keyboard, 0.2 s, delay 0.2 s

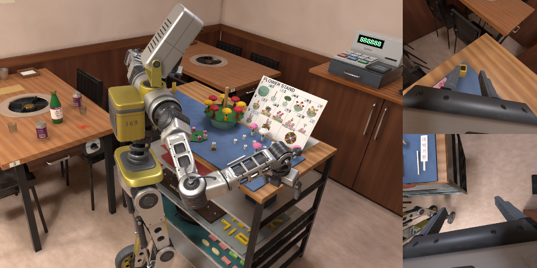R 340 781 989, 26 91 34, 79 0 -61, 110. L -102 852 2163, 12 68 73, 98 2 -18, 43. Base. Camera 1000, 4 51 86, 100 -7 0

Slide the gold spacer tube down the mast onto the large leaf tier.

L> a2 f10 w5
